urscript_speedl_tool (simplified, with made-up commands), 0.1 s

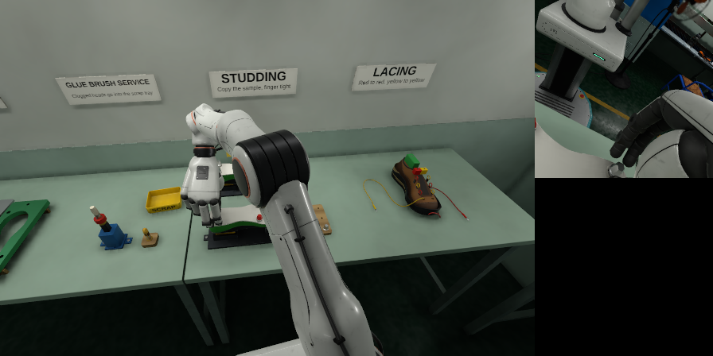R -163 614 509, 0 100 0, -2 0 -100, 22, tips 21 45 177, 34 89 178, 9 89 178, -14 56 89, -31 57 80. Base. Camera 761, 0 67 75, 100 0 0

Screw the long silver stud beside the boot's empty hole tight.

speedl(in_tool([0.001, 0.004, -0.002, 0.00, -0.01, -1.52]), a=5)
rq_move(213)
set_thumb([0.000, 0.000, 0.000])
set_index([0.003, -0.011, 0.000])
set_middle([0.000, 0.000, 0.000])
set_ring([0.000, -0.004, 0.011])
set_little([0.000, 0.000, 0.000])
set_base([0.000, 0.000, 0.00])
